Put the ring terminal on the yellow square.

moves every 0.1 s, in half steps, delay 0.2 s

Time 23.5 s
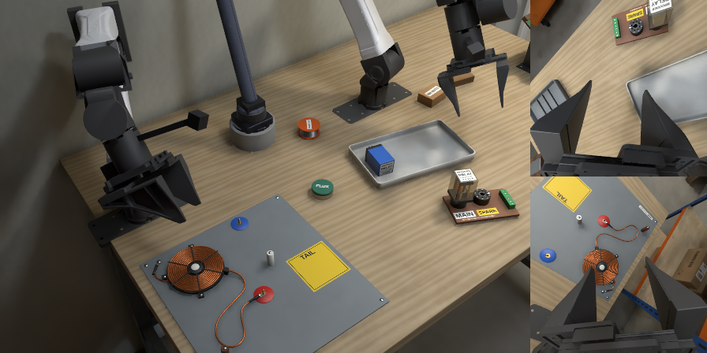C543 R465654394539580454484457411075 L597662460522587456410535525075

hold
R502500496497492503500
R508500490494478508500
R514502482489458515500
R517506477483440520500
R520508474475424523500
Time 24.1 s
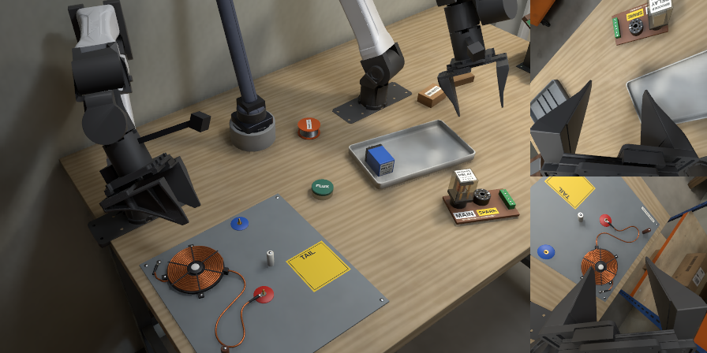C543 R467656393541582459502454411075 L597662460522587456410535525075

R524510476469410525492
R525512474468404524500
R527516470466402523485
R528518472465402518500
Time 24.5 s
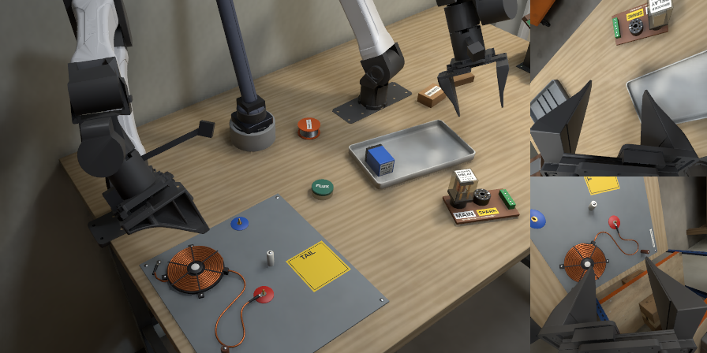C543 R470659390547583469549446432075 L597662460522587456410535525075

R530516473462402515477
R528516472461402511500
R528518472461402508493
R525522471460400504500
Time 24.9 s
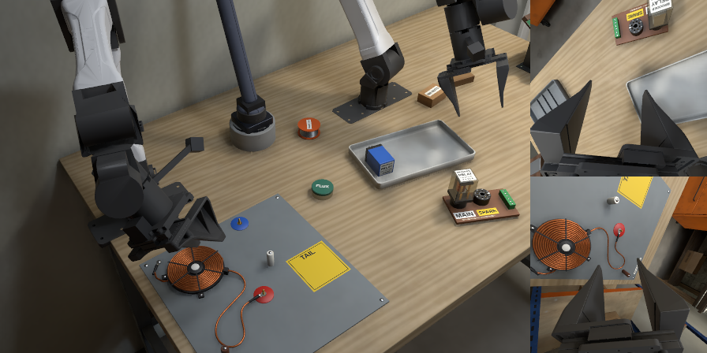C543 R475664385553583484584446496045 L597662460522587456410535525075

R527524473460402501492
R527526476459402497500
R525528480459402494493
R523528484459404491500
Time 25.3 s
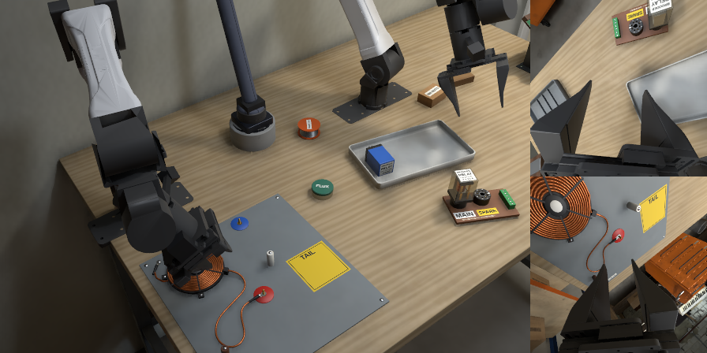C543 R478669382557582497571453551037 L597662460522587456410535525075

R525530488458406487495
R523536495460406483500
R517542504463408480500
R514544506466414480500
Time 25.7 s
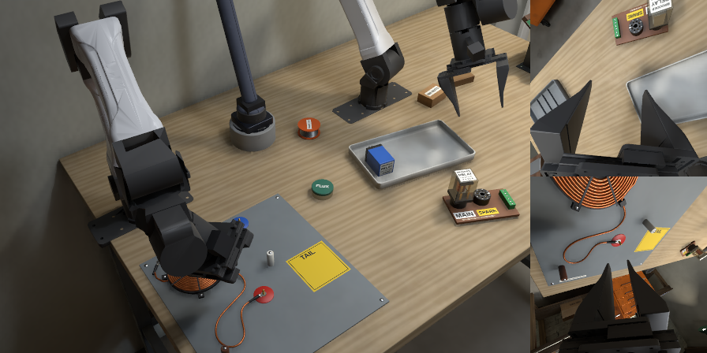C543 R481675380559580511523470592025 L597662460522587456410535525075

R511540509470424479500
R510532508478442482500
R504524507485458487500
R501518507492474491500
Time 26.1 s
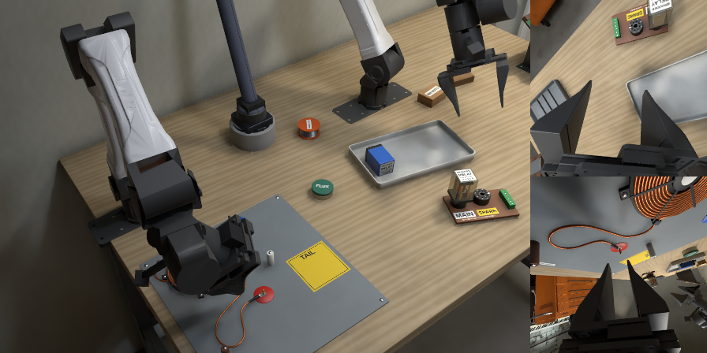C543 R484681379561576523474492596025 L597662460522587456410535525075

R500512508
hold
hold
R506518513
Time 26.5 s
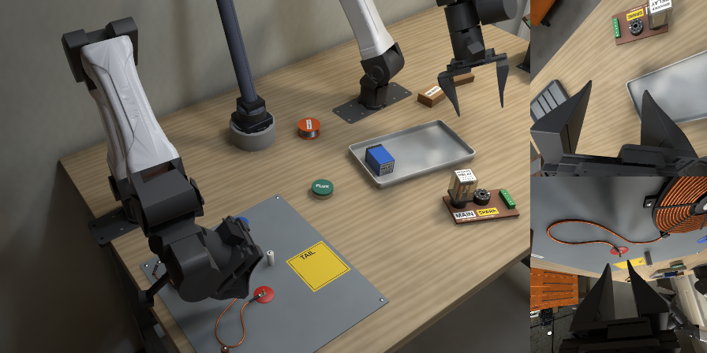C543 R484682378561575525463499593025 L597662460522587456410535525075

R516530518
R520536517
R519532515504500499500
R512530510
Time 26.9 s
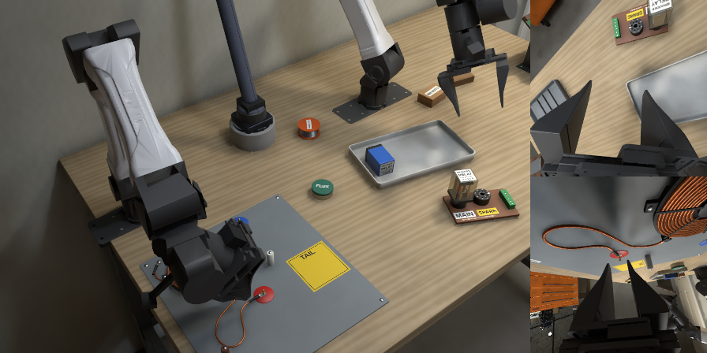C543 R486686380561575526463498593025 L597662460522587456410535525075

R508528509
R504524507504500499500
R503520506
hold
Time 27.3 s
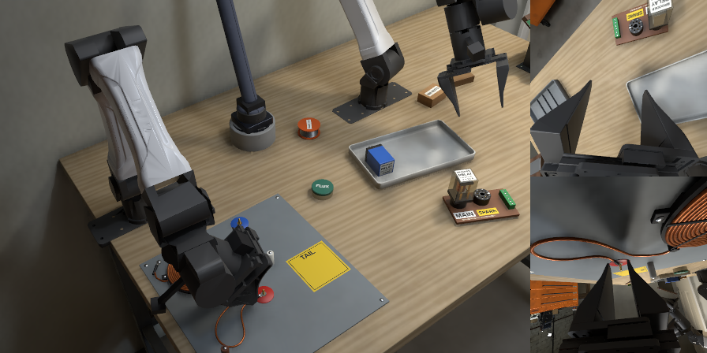C543 R487690380561575526463498593025 L597662460522587456410535525075

hold
R501512507504500499475
hold
R502512509
hold
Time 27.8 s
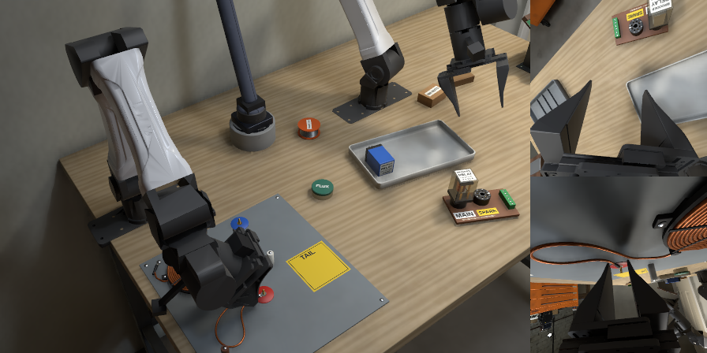C543 R488690380562574525463499593012 L597662460522587456410535525075

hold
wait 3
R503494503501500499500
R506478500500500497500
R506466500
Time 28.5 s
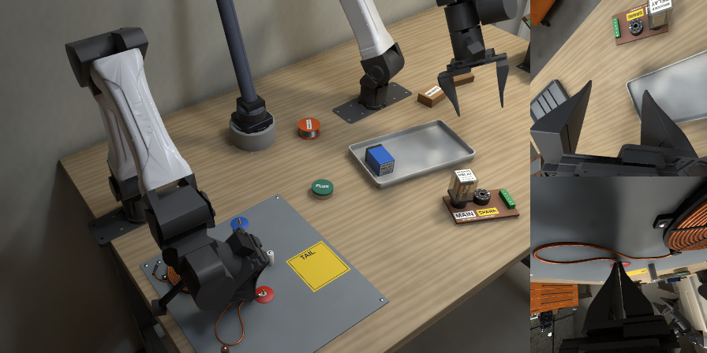C543 R487690380562574526463498593003 L597662460522587456410535525075

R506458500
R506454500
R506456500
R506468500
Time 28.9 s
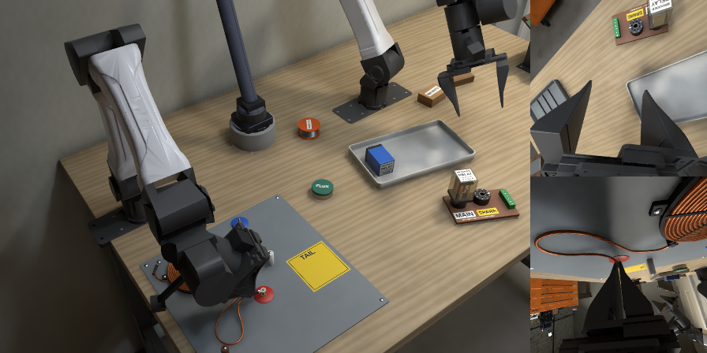C543 R487686380561574526463498593004 L597662460522587456410535525075

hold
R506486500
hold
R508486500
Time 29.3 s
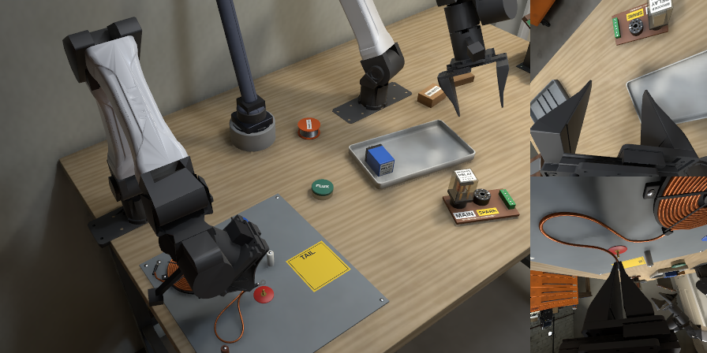C543 R487683380561574526463498593003 L597662460522587456410535525075

R519490509499500499500
R533494521
R552494531497500500500
R562496538
R570504544
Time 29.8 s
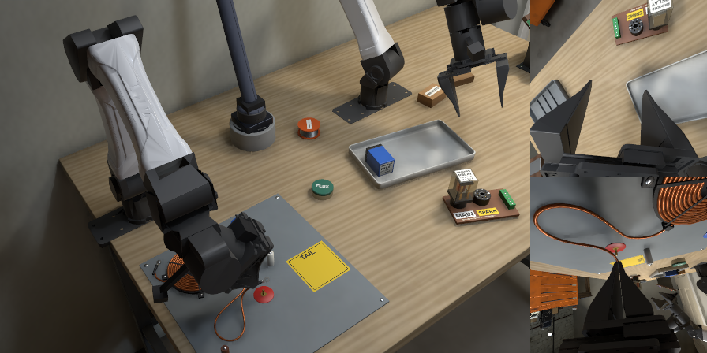C543 R491682383562574526463498593003 L597662460522587456410535525075

R576514547501502501500
R576520547
R572528543
R552540536501500501500
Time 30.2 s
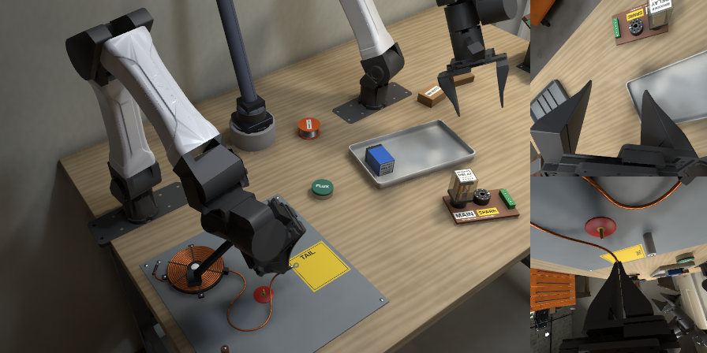C543 R505683390562574526463498593003 L597662460522587456410535525075

R531550528
R513546518
R505538509
hold
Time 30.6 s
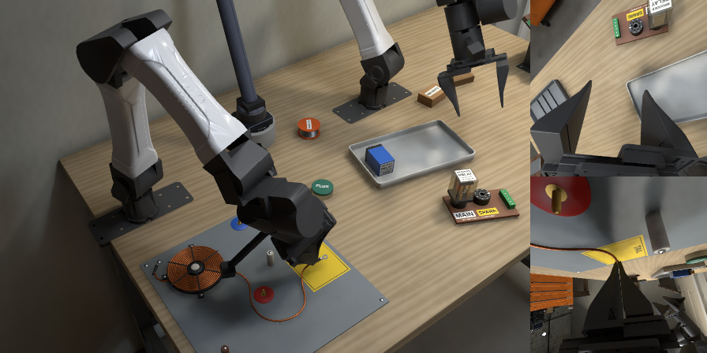C543 R515689396562574526463499593003 L597662460522587456410535525075

R498522504
hold
hold
R493522507503500506519
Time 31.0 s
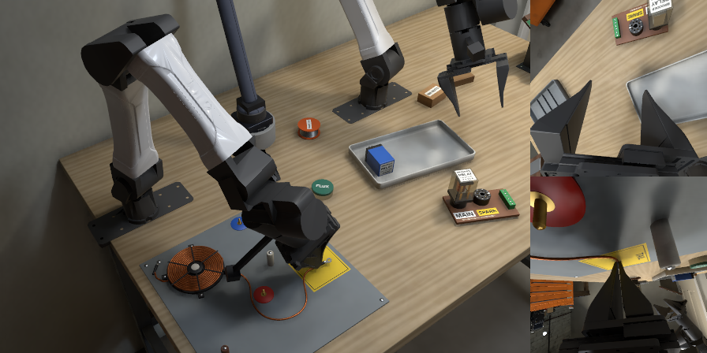C543 R516690396563573526463499593003 L597662460522587456410535525075

hold
hold
hold
R495506507501500504500
R503476500501500501500
